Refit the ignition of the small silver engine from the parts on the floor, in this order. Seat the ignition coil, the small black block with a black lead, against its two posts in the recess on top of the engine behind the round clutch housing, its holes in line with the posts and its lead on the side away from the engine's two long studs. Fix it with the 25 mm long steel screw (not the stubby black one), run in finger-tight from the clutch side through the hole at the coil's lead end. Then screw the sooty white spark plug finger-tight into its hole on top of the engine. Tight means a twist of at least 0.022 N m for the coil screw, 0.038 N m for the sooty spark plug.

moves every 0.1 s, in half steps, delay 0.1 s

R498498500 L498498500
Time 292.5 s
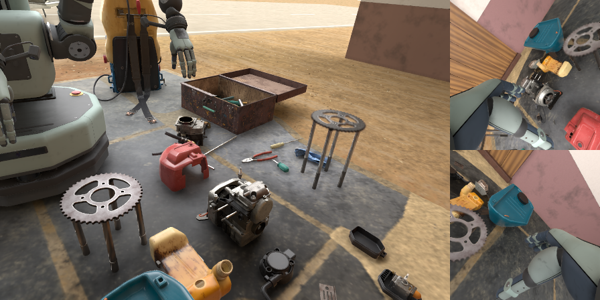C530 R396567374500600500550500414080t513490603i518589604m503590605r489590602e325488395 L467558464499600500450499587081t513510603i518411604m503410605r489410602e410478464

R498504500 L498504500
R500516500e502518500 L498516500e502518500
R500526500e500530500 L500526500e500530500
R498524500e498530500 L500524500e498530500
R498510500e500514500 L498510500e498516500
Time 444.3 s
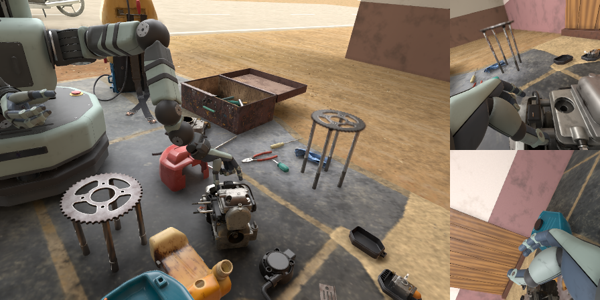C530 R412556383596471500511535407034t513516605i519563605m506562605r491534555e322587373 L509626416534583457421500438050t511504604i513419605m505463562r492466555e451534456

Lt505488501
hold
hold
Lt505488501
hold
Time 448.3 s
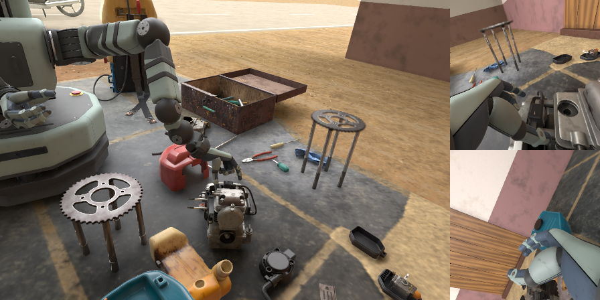C530 R412556383596471500511535407034t513516605i519563605m506562605r491534555e322587373 L509625416533583456421499439050t513504604i513419605m505463562r492466555e451533457

hold
Lt507479501
Lt507479501
hold
hold
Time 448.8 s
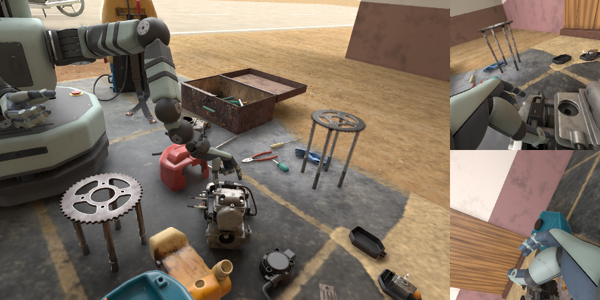C530 R412556383596471500511535407034t513516605i519563605m506562605r491534555e322587373 L509625415533583456421499439049t514503604i513419605m505463562r492466555e451533457

hold
Lt506480501
hold
hold
Lt505480501
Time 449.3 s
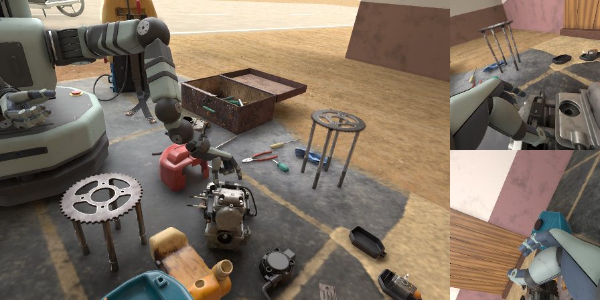C530 R412556383596471500511535407034t513516605i519563605m506562605r491534555e322587373 L509625415533583455421499439049t514503604i513419605m505463562r492466555e451533457

hold
hold
hold
Lt504480501
hold
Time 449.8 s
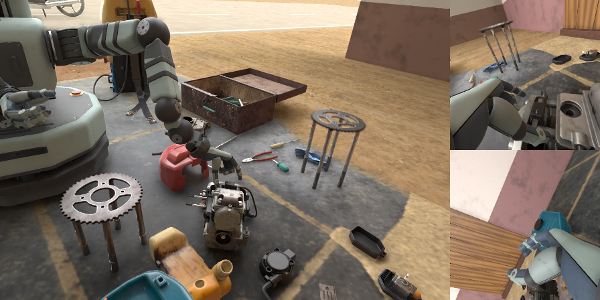C530 R412556383596471500511535407034t513516605i519563605m506562605r491534555e322587373 L509625415533583455421499439049t514503604i513419605m505463562r492466555e451533457

hold
L508508504t503481501i500499500
L505498510t503482502i500498500
L501486514t503483502
L495468520
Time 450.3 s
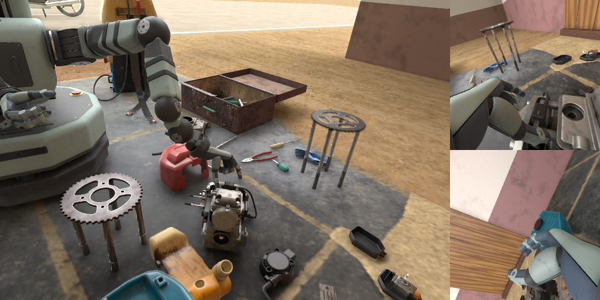C530 R412556383596471500511535407034t513516605i519563605m506562605r491534555e322587373 L509623416533583456421499439045t514498606i513417605m505463562r492466555e451531458

L489456521t501493501
L487458515t500503500
L489470511t497513499
Lt497513498
L498494502t498510498
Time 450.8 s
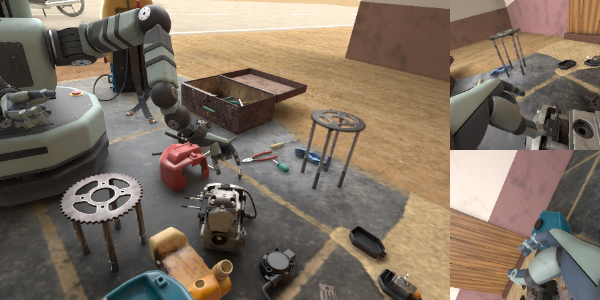C530 R412556383596471500511535407034t513516605i519563605m506562605r491534555e322587373 L507615420535583457422501438046t514499606i513417605m505463562r492466555e451525463

hold
hold
hold
Lt513493502i501493498m500500505r500500502
Lt539470496i503484494m499491527r500501513
Lt549446482i507471485m498455543r497479540
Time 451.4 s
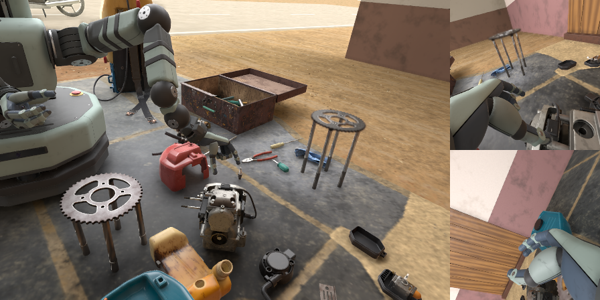C530 R412556383596471500511535407034t513516605i519563605m506562605r491534555e322587373 L506615420535583457422501438050t520501606i513414604m505464565r492466556e451525462

Lt533431465i508472482m498418525r494436540
Lt500434461m500417496r493418516
Lt485457473r496430487
Lt487482489i501496496m501489492r500473487
Lt494498501i498507506m500506504r501493494
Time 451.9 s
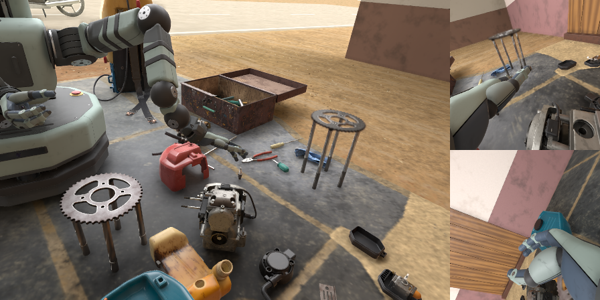C530 R412556383596471500511535407034t513516605i519563605m506562605r491534555e322587373 L506615420535583457422501438026t554417564i522383585m504374589r485385588e451525462

Lt495511508i493531520m499537517r501519511
Lt489523511i492559522m500572501r503556510
Lt479533506i495566512m501576471r505578483
Lt473536496i499546502m502550459r505562461
Lt479526493m501517470r503528461
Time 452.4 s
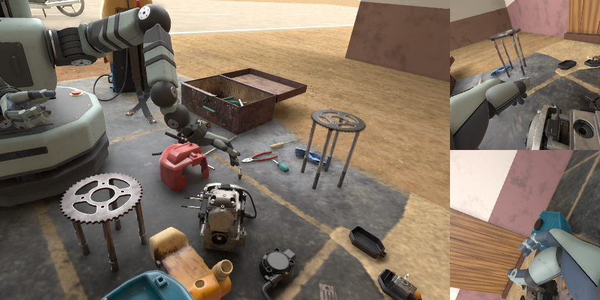C530 R412556383596471500511535407034t513516605i519563605m506562605r491534555e322587373 L506615420535583457422501438000t535441575i513444608m504456584r490453588e451525462

Lt488514495i501509498
Lt495506498m500501495r500501494
Lt498503499i500504499r500500496
L498496498504504498500
L496494496508510494500
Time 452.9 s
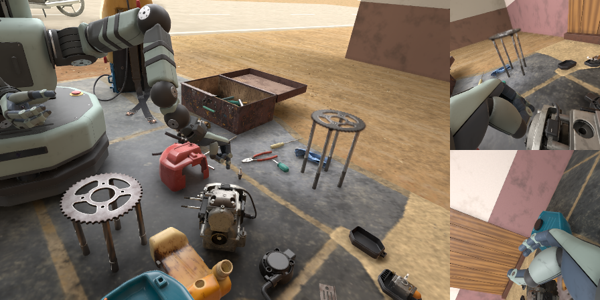C530 R412556383596471500511535407034t513516605i519563605m506562605r491534555e322587373 L506615420535584458422501438000t519462568i514459605m505463563r491467557e450525462

L494490494515516491500
L491488489519520489500
L489486487519524487500
L491488489521526487500
L489488487521526485500
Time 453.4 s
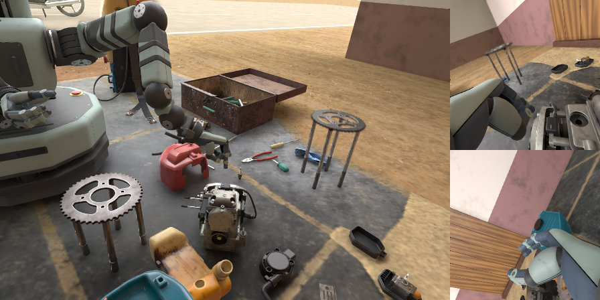C530 R412556383596471500511535407034t513516605i519563605m506562605r491534555e322587373 L504613418536586464413517454000t518462568i514460605m505463562r492466556e448522458

L489486487521526485500
L489488487521524487500
L489488487521524487500
L489488487521526487500
L491486489521526485500
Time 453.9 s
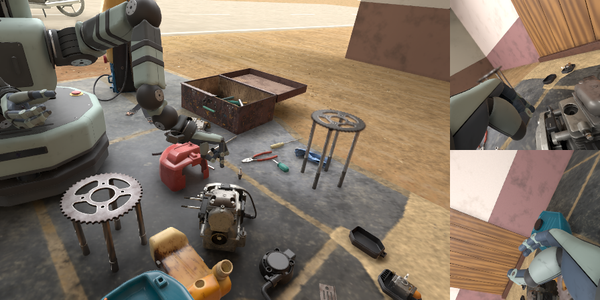C530 R412556383596471500511535407034t513516605i519563605m506562605r491534555e322587373 L502610415539588472408536482000t518462568i514460605m505463562r492466556e445519454

L489488487521526485500
L489488487521524487500
L489488487521524487500
L489488487521526487500
L489488489521526487500
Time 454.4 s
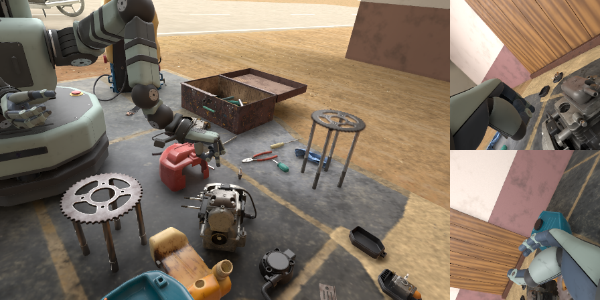C530 R412556383596471500511535407034t513516605i519563605m506562605r491534555e322587373 L499607411545587479413548512000t518462568i514460605m505463562r492466556e441516450

L489486487521526485500
L489488487521524485500
L489488489521524487500
L489490489521526487500
L489490485521526487500
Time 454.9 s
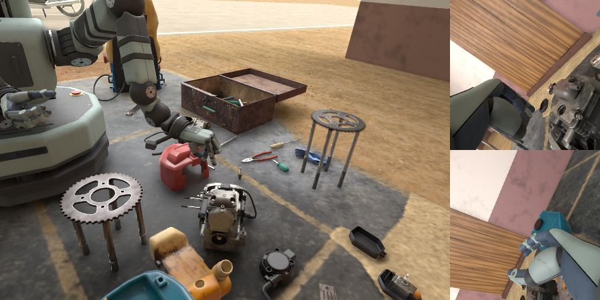C530 R412556383596471500511535407034t513516605i519563605m506562605r491534555e322587373 L496604409552584484427553542000t518462568i514460605m505463562r492466556e435512446

L487494483521526487500
L487498483521526487500
L487502481521526487500
L485504479521524485500
L485506477521524485500
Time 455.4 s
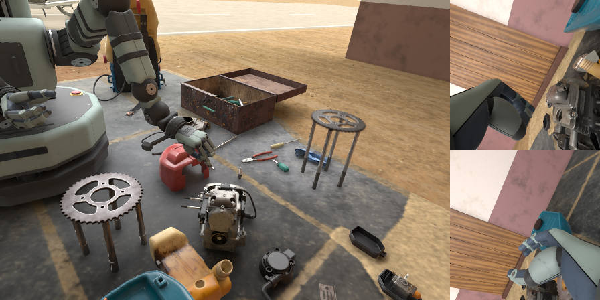C530 R412556383596471500511535407034t513516605i519563605m506562605r491534555e322587373 L493604404559580487447550569000t518462568i514460605m505463562r492466556e428511437

L485506477521526487500
L485506477521526487500
L485508477521526487500
L485508479521526487500
L485508477521526485500
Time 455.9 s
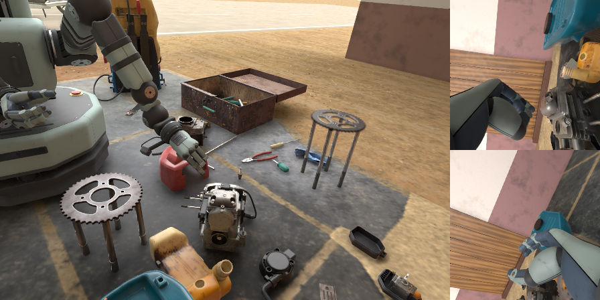C530 R412556383596471500511535407034t513516605i519563605m506562605r491534555e322587373 L489606398566574487473540588000t518462568i514460605m505463562r492466556e420517427

L485508477521524485500
L485510477521524487500
L487512479521526487500
L489516481521526487500
L493526482521526487500
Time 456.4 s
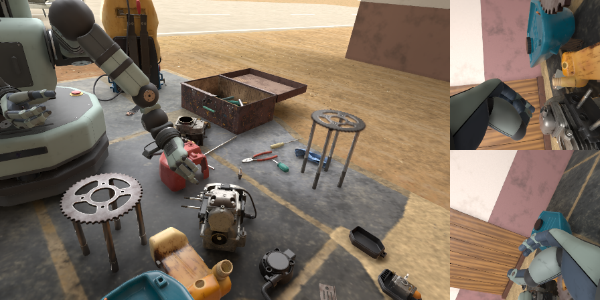C530 R412556383596471500511535407034t513516605i519563605m506562605r491534555e322587373 L486610392572568484500523597000t518462568i514460605m505463562r492466556e413525420

L497538486521524487500
L501552490521524487500
L504558492519522487500
L506548494513518491500
L504532496508512492500
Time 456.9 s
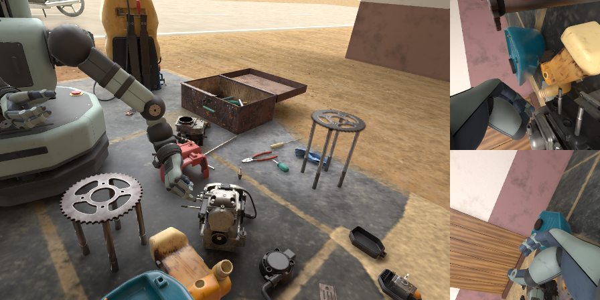C530 R412556383596471500511536407034t513516605i519563605m506562605r491534555e322587373 L486622388575562479524503597000t518462568i514460605m505463562r492466556e415539417

L502514500
hold
L500498500500500500500
hold
L500498500
L508506498
